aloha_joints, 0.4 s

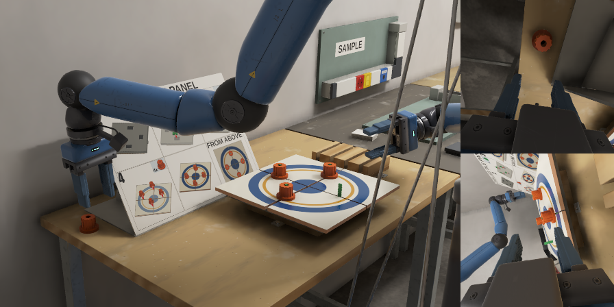R joints 18 2 72 74 -104 -20, 403 -102 121, -1 98 -18, 0 -18 -98, 52. L joints 52 19 78 4 -100 -26, 378 573 99, 2 -8 -100, 43 -90 8, 49. Torso joints 835. Base. Camera -712 697 579, 88 -34 -34, -36 -93 0
[0.906, 0.336, 1.362, 0.063, -1.745, -0.445, 0.52, 0.319, 0.027, 1.255, 1.293, -1.822, -0.351, 0.56, 0.835, 0.000, 0.000, 0.000]

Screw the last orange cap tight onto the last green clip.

[0.863, 0.499, 1.005, 0.082, -1.544, -0.406, 0.52, 0.319, 0.025, 1.257, 1.294, -1.823, -0.351, 0.56, 0.835, 0.000, 0.000, 0.000]
